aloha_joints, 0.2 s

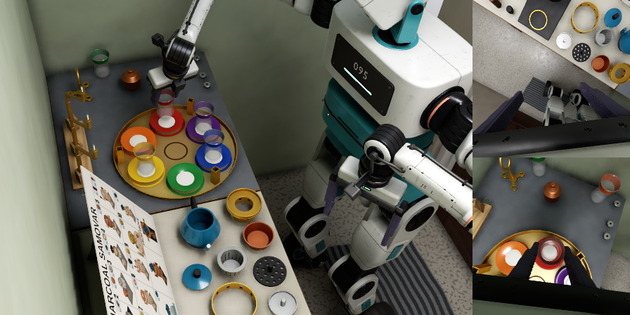R joints 93 65 -108 106 69 -90 133, 430 -440 114, 1 -39 -92, -100 -2 0, 55. L joints 106 66 -87 136 108 -98 97, 300 241 258, 0 0 -100, 43 -90 0, 128. Torso joints 386. Base. Camera 957 722 1352, -36 -53 -76, -86 51 5
[1.854, 1.148, -1.513, 2.377, 1.880, -1.704, 1.701, 1.00, 1.623, 1.140, -1.890, 1.859, 1.205, -1.572, 2.314, 0.43, 0.386, 0.000, 0.000, 0.000]

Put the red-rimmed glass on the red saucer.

[1.853, 1.150, -1.513, 2.378, 1.880, -1.704, 1.701, 1.00, 1.612, 1.136, -1.890, 1.865, 1.205, -1.565, 2.329, 0.38, 0.386, 0.000, 0.000, 0.000]
